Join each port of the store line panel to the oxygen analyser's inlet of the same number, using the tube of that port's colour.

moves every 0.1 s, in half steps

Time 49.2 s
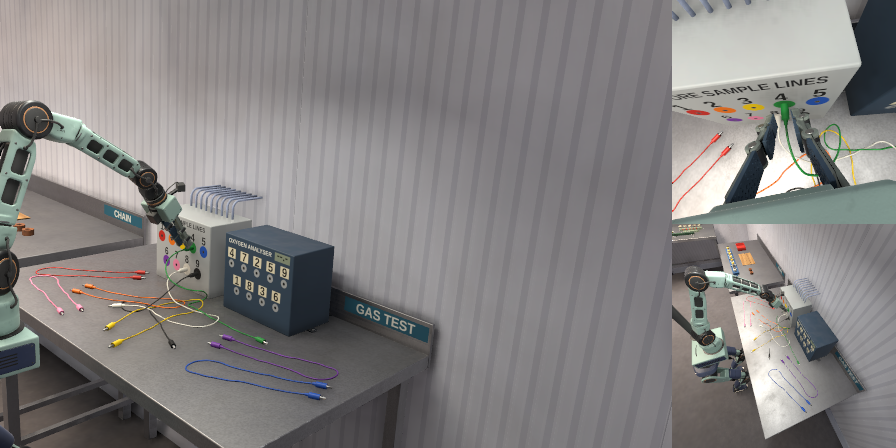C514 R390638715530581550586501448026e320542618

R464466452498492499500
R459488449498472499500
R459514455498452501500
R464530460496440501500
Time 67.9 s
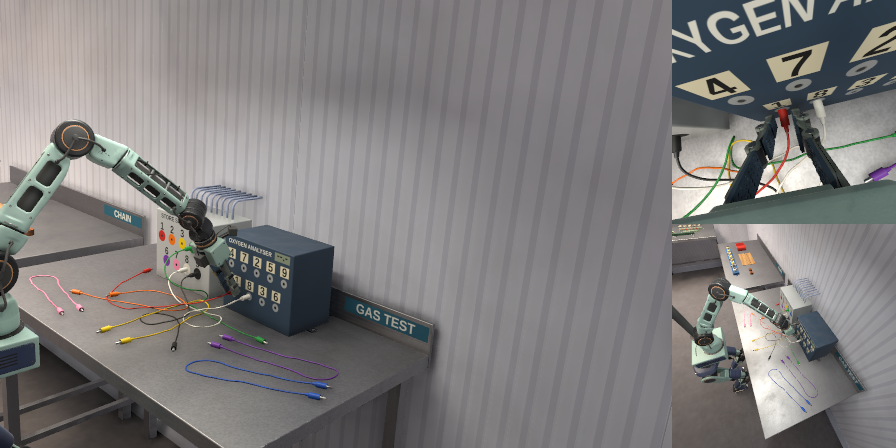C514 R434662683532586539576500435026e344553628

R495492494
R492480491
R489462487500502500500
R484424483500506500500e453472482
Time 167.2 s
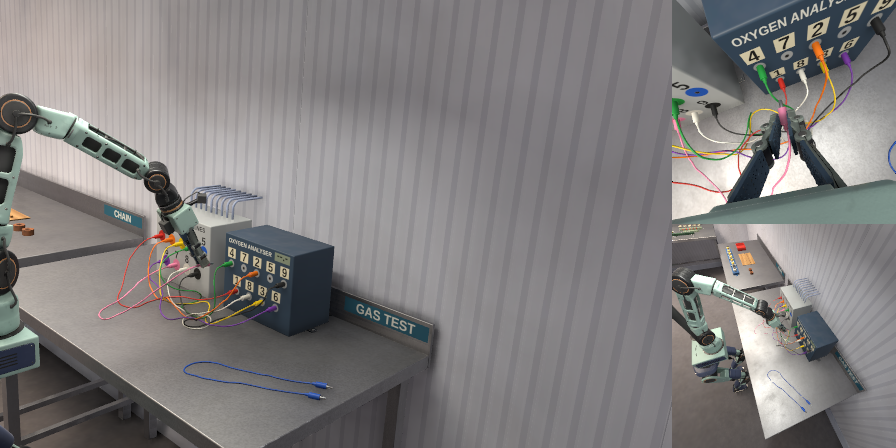C514 R418636668535587535570501429012e322539608

R591498509501482498500
R563524514
R535538516
R518536516
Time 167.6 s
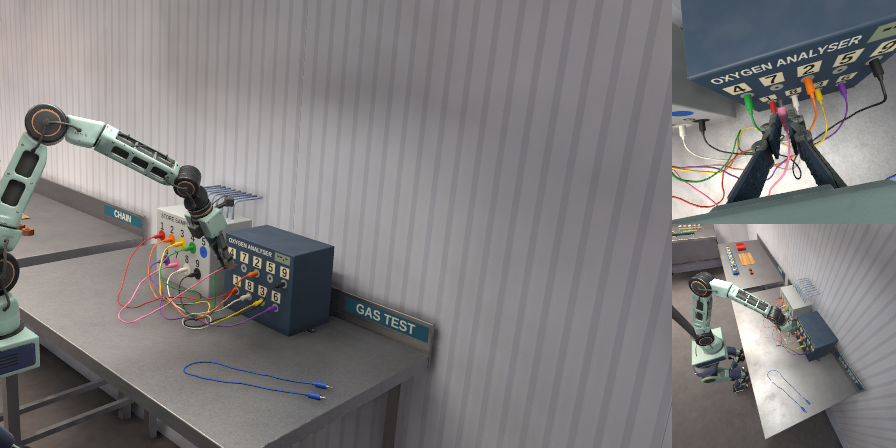C514 R433639671532587537575500434012e334545618

R508524509
hold
hold
hold
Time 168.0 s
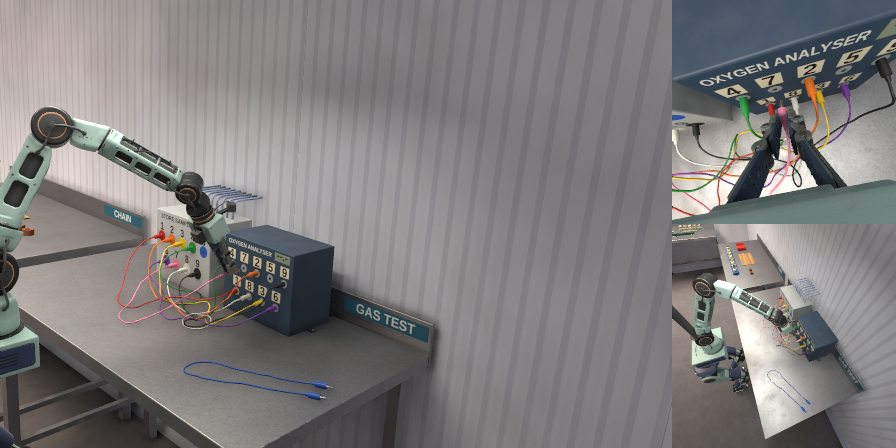C514 R434642672533587537575500434012e335546619

R502500509500498500500
R506498516500494500500
R510500517
R512500516
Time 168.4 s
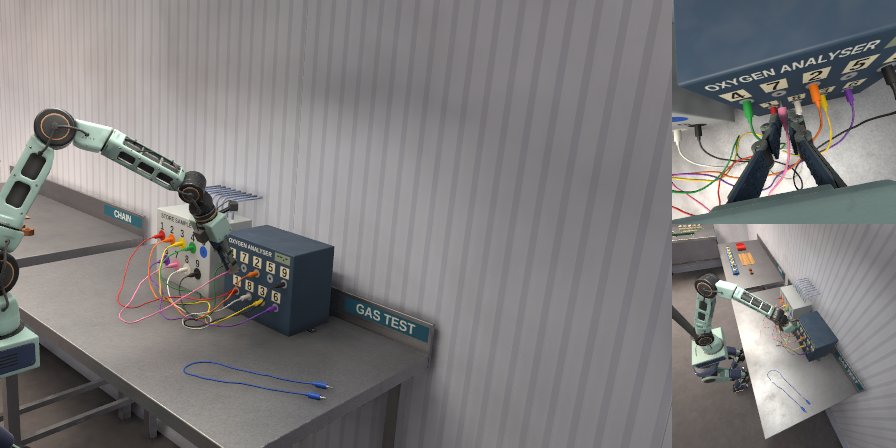C514 R435642674531587538577500436012e337547621

R514500517
R516498517
R521500523e514518525
R528500533
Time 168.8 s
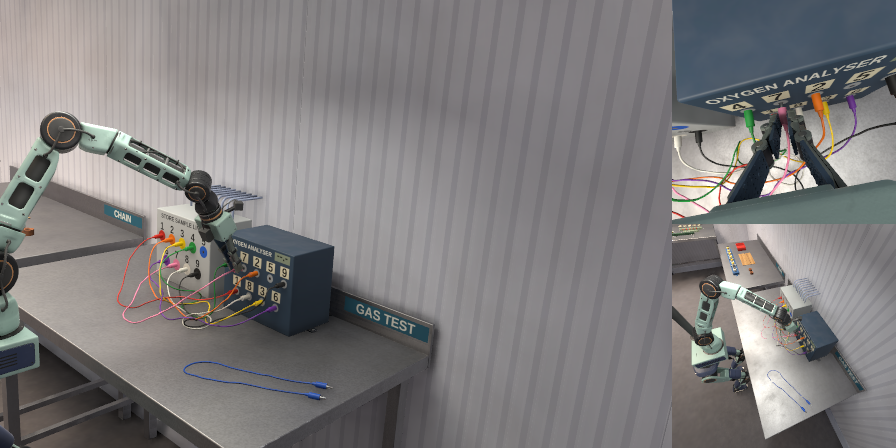C514 R438642677531587538577500436012e339550625

R531500538
R532500540
R527500535506500493500
R526500532
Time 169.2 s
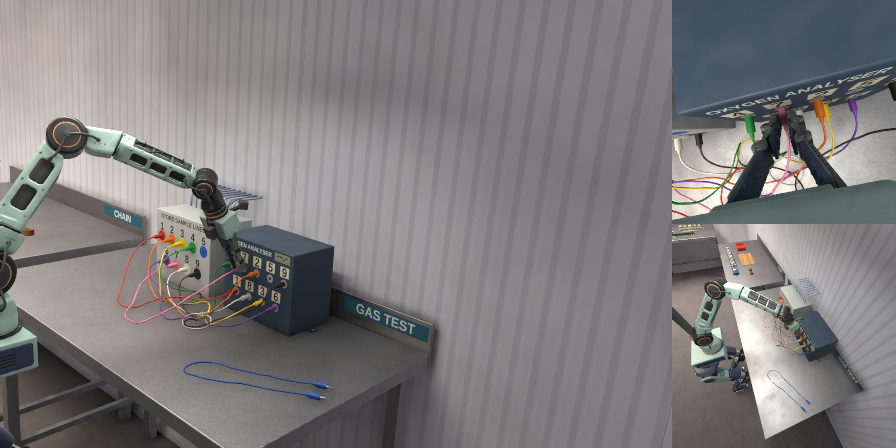C514 R439642679528589535577501436012e342553628

R515500519
R504500507
R499500502
R498500499
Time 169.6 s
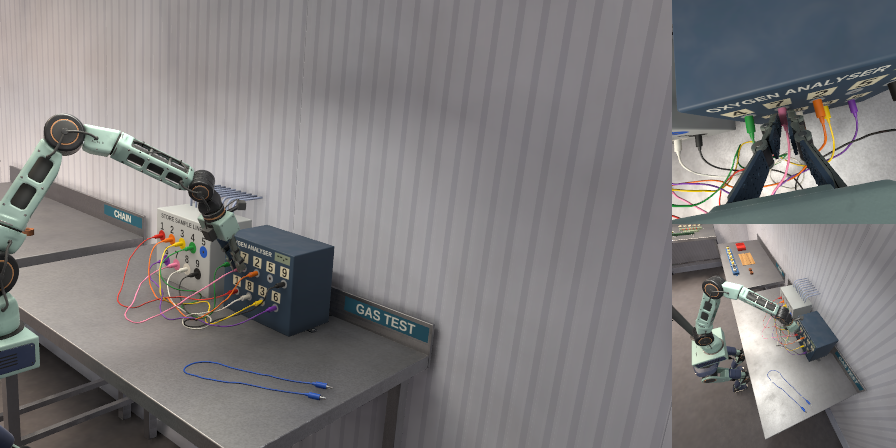C514 R439642679531587538577500436012e340550625

R498500499
hold
hold
hold
R498500499500500500514
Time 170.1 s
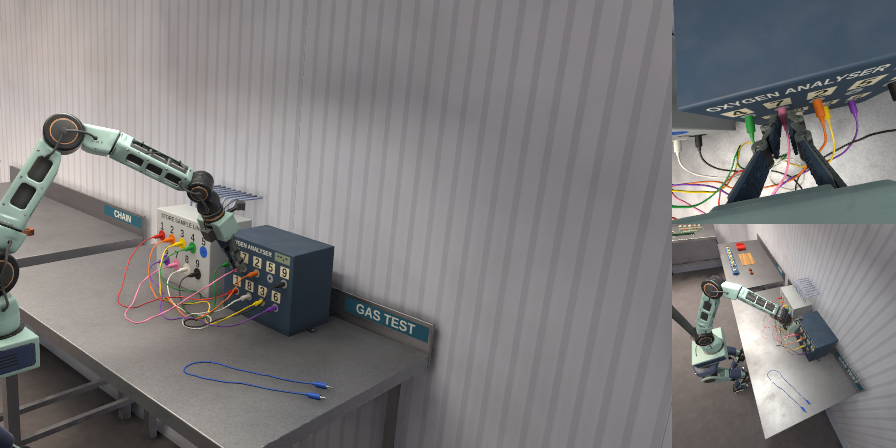C514 R439642679532587538577500436012e340550625

hold
R498498499
R499496498
R499494498
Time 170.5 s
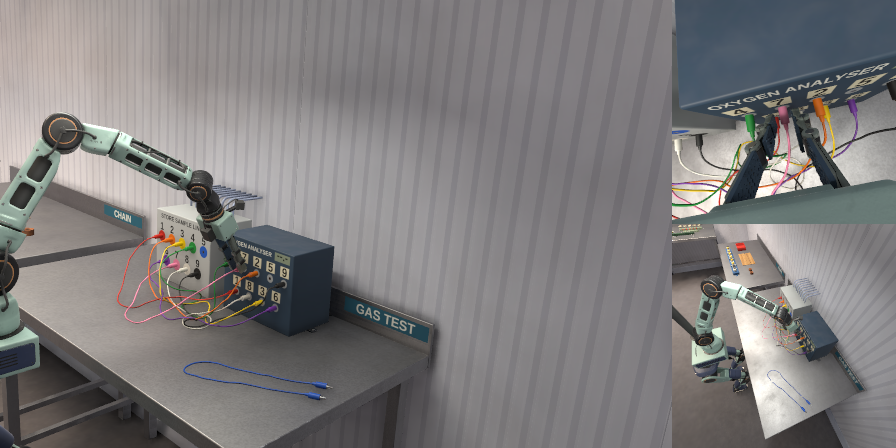C514 R439642678532587538577500436026e339550624

R497492497
R494484492
R493474481
R506462456
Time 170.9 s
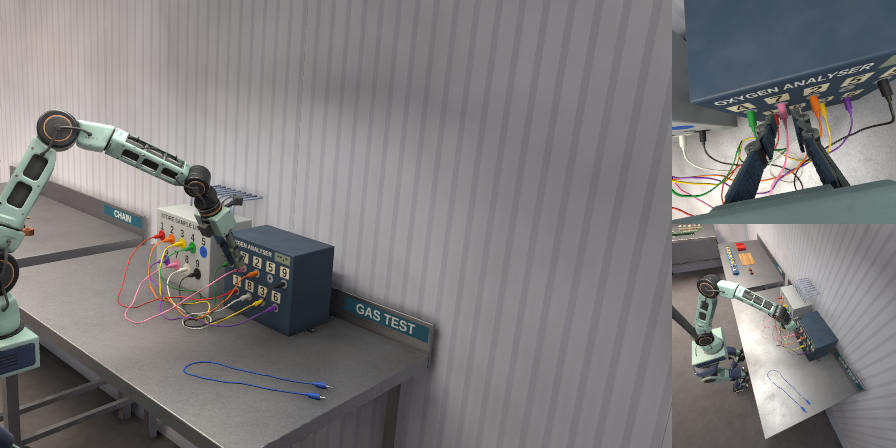C514 R437637675532587538577500436026e338548622

R527462429500502500500
R551474409500512500500
R569490399500520500500e527506491
R576500395500530500500e532514503
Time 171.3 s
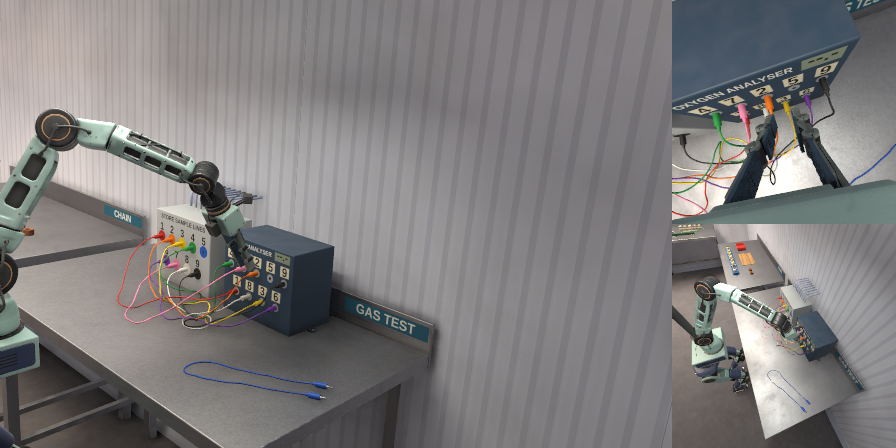C514 R450633655536587535570500428026e341547617

R580504394500540500500
R577506397500544500500
R575510399500544500500
R575524399500546500500
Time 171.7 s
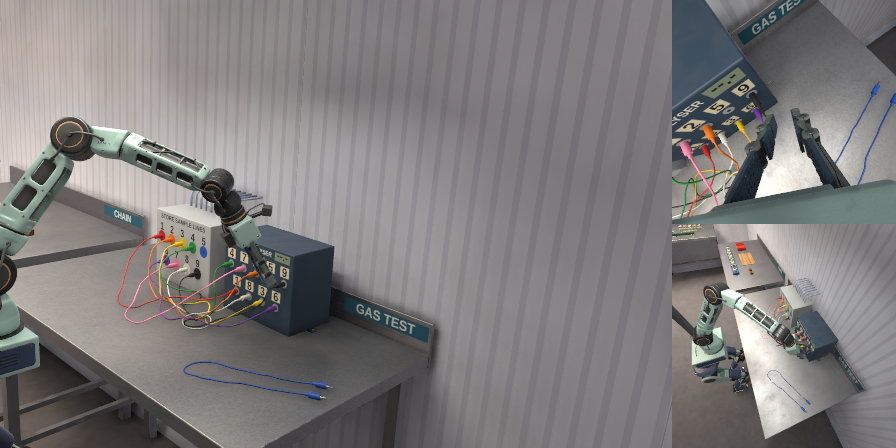C514 R467634632544587522543501410026e349551619

R574538403499546498500
R573550406499546498500e558550523
R571554406499544498500e562558522
R571556406500544500500
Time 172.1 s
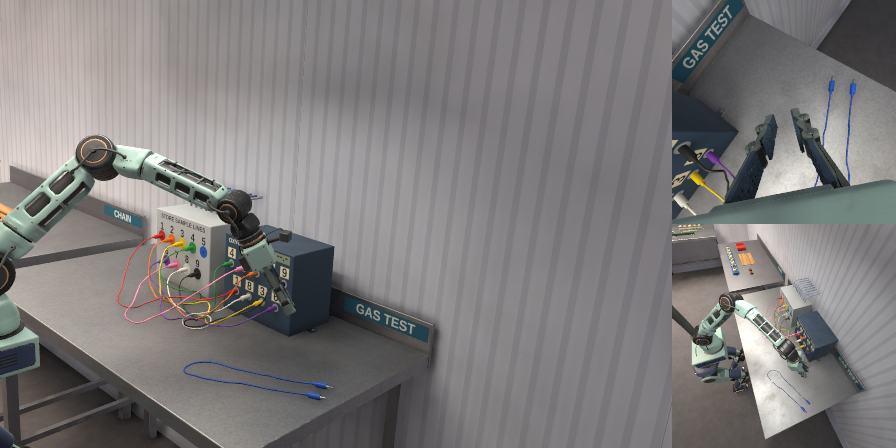C514 R483645612549587505510500400026e363562622

R568556409500544500500
R568558407499544498500
R568560409499540498500
R561562420501528498500
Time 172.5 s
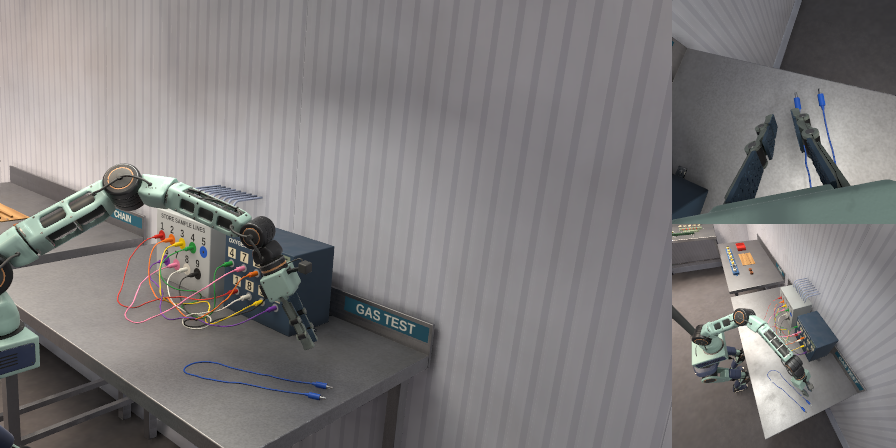C514 R498658592548587490479500402026e379579621

R550562435501518498500
R529548465
R509534490
R499514502
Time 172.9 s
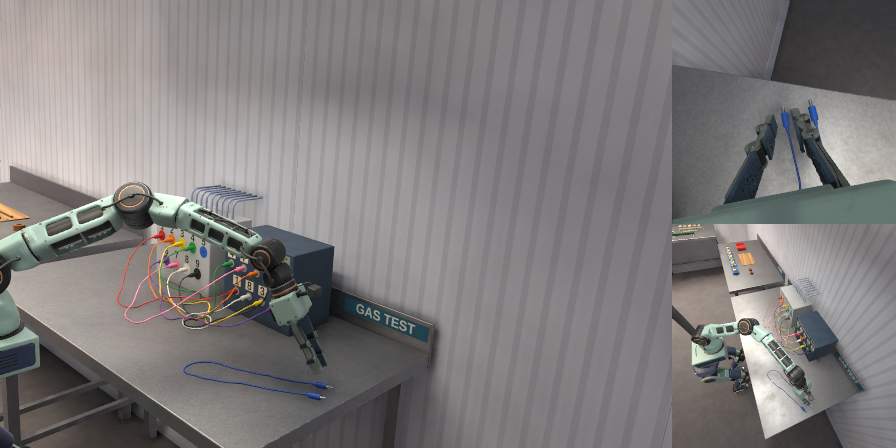C514 R503667585548587487474500403026e387589616

hold
hold
hold
hold
R501522502498502499500e503516511
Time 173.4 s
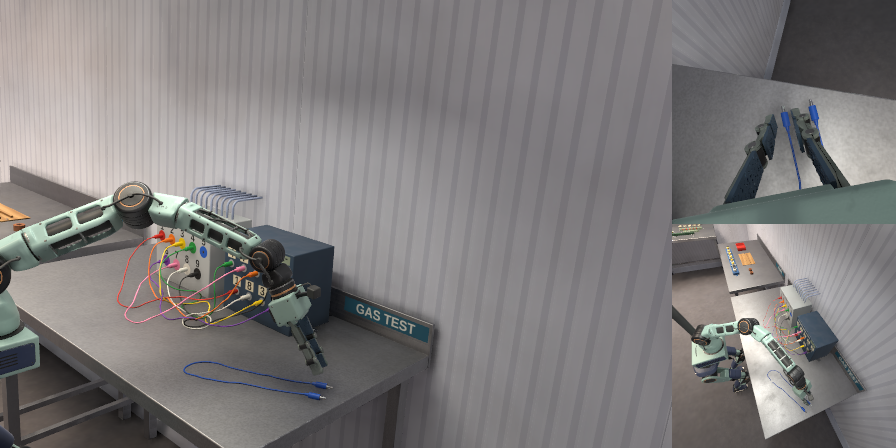C514 R503668585549586487474500403026e386588616

R503542503e506528514
R503550503499502498500
R500542500501502498474
R498526501500500500500
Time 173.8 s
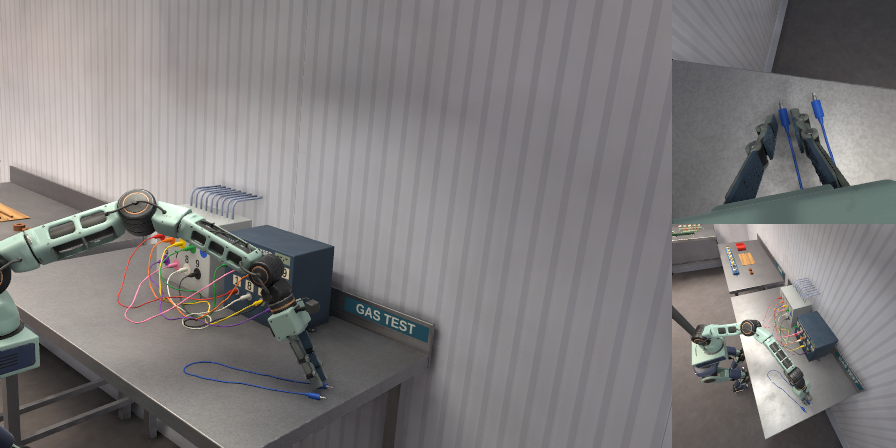C514 R503677586549586486473500404021e388593619

hold
R500500500
hold
hold
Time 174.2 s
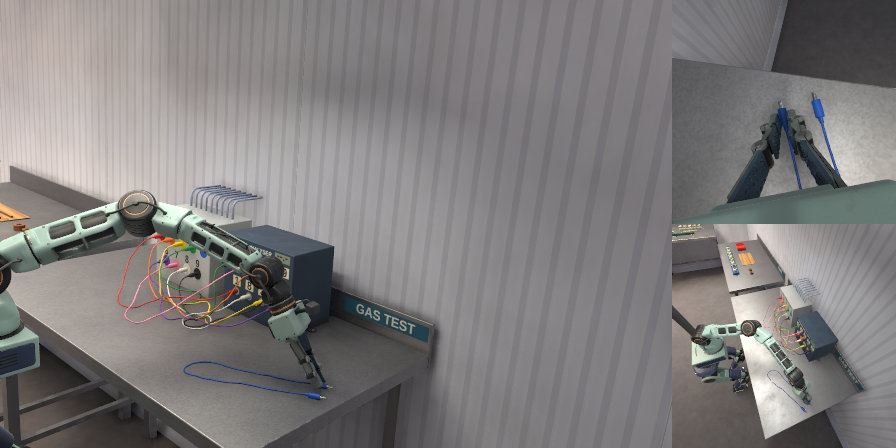C514 R503678586549586486473499404012e388594619

R500496500
R500480500
R496460505
R480438526500494500500
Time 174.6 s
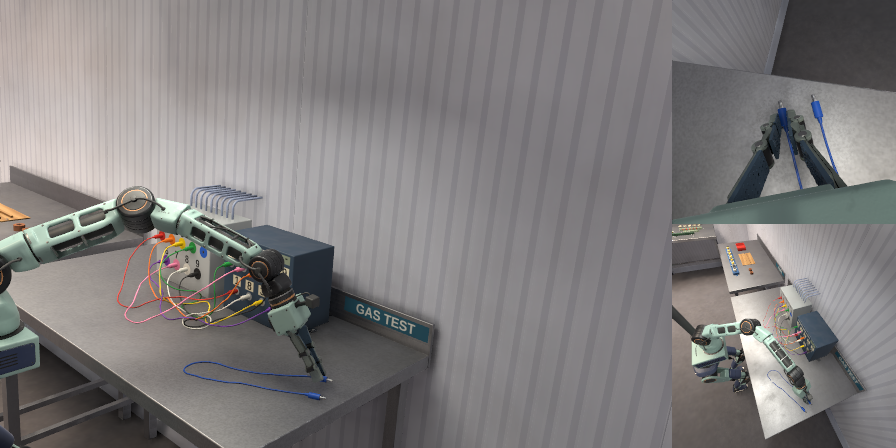C514 R502672587549586486474500404012e387592619

R463424548500484500500
R448424564500472500500
R442434573499460502500
R438438580499452502500e439418495
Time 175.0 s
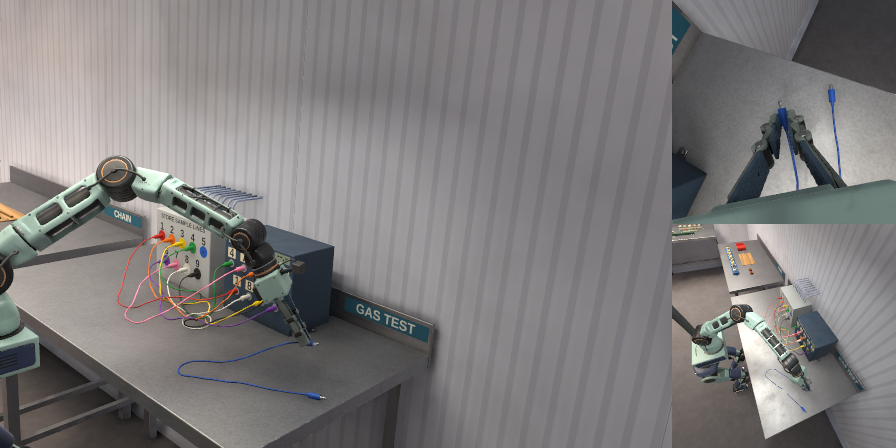C514 R491656601551586498498499400012e375574621

R437440582499448502500e442426485
R437442582501446502500e446434476
R436440584501446502500
R436442584499448504500
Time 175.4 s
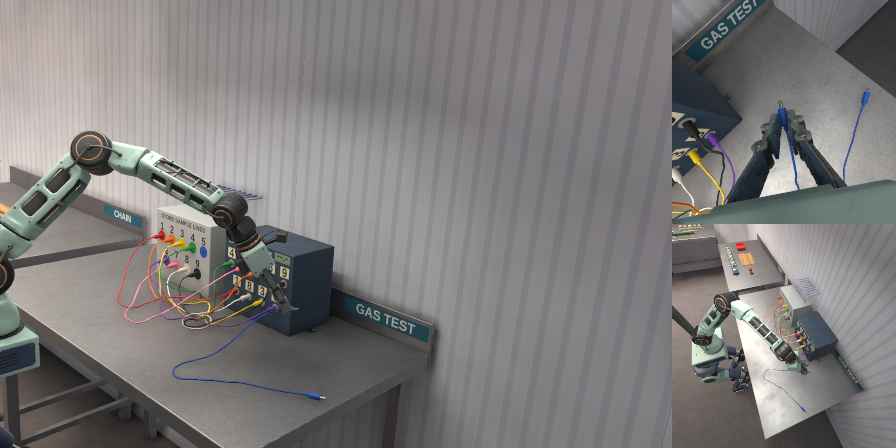C514 R477643619548586518536499407012e362559617

R436444584499448504500
R435450588501446502500
R433460589501450502500
R430478590499460502500
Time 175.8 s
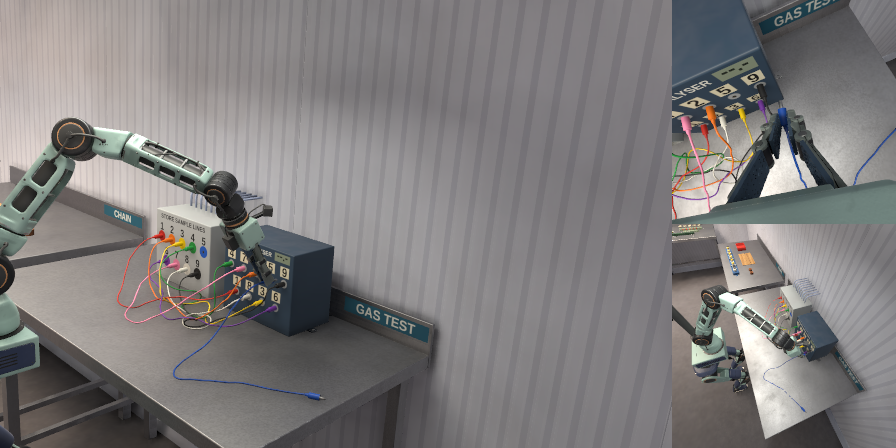C514 R462634638537587534568500427012e353551613

R432498591500470500500
R455520577500484500500
R483536553e501510525
R502542536e514518525
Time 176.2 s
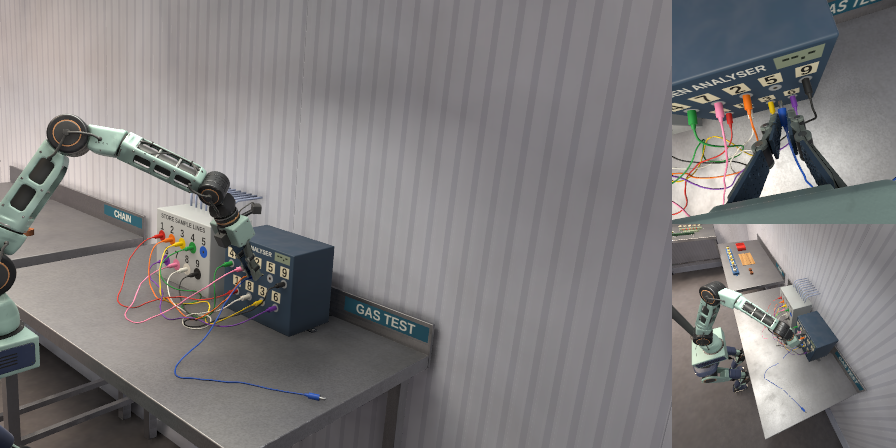C514 R454639653533587537575500434012e348549615

R508536521502500501500e518518518
R509520507
hold
hold
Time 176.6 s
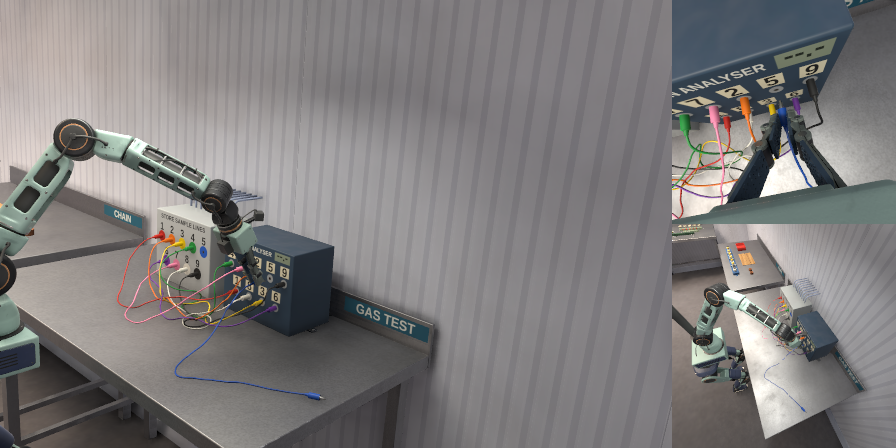C514 R455642654533587538575500434012e351552618

hold
R504498507498498499500
R509498513
R512498516500498500500
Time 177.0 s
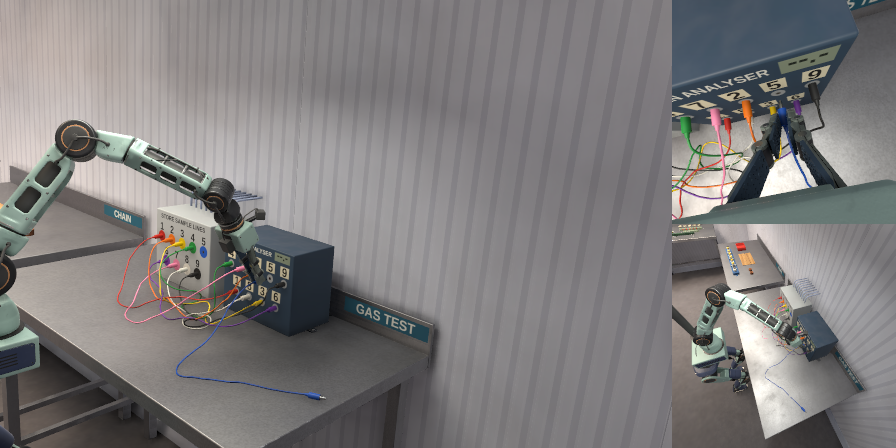C514 R456642656532587537576499435012e351552619

R513500514
R513500514
R514500517
R520500524
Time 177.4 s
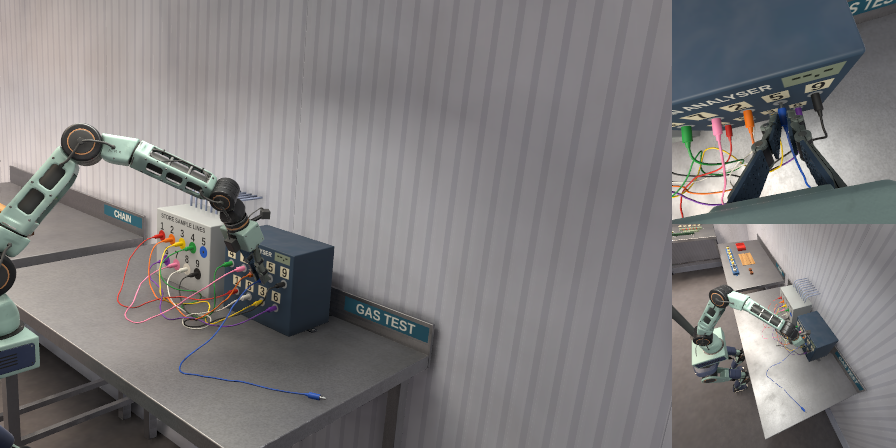C514 R459642659532587537576500435012e354555620

R528500533
R529500535
R533500539
R528500533
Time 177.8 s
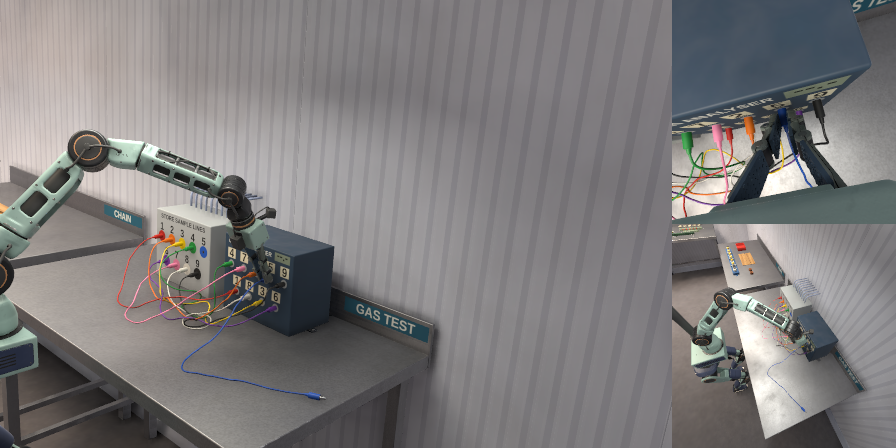C514 R461642661529589535576501435012e358559623

R525500530
R513498518
R502498507
R498498501
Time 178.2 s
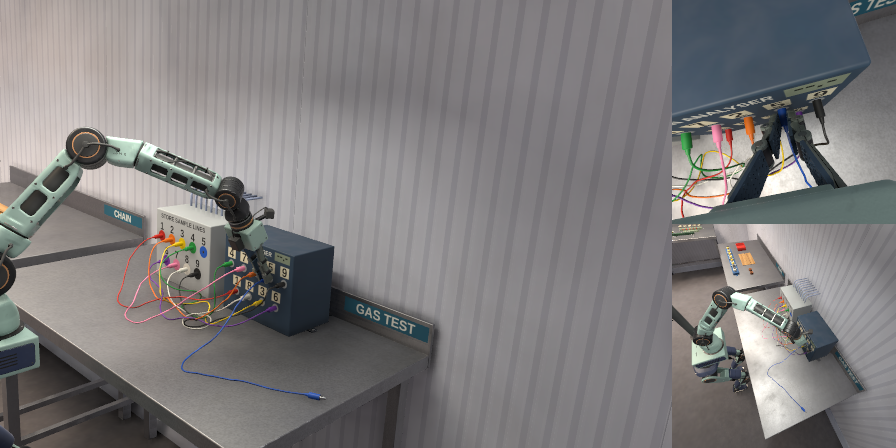C514 R461642661532588536576500435012e356557622

R496498499
hold
R496496499
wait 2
R498496499500500500514
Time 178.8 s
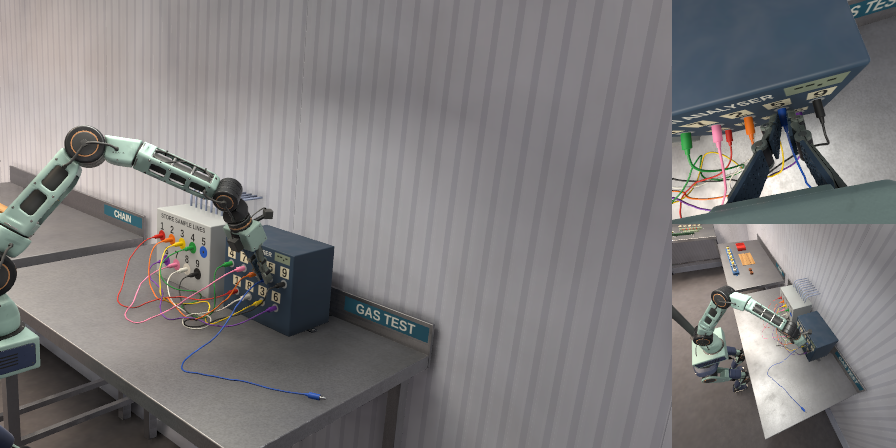C514 R461642661532587537576500435012e355556621

hold
hold
R497500497
R497496495
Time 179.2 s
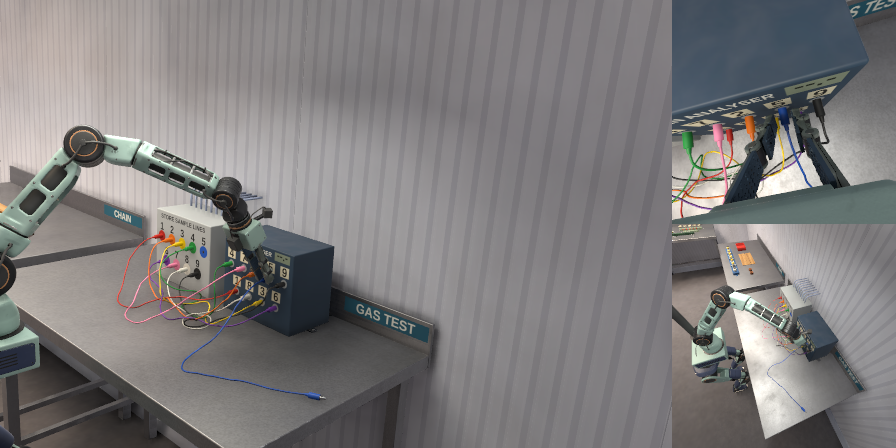C514 R460642660532587537576500435026e355556621

R497490495
R495482490
R491470481
R501462454
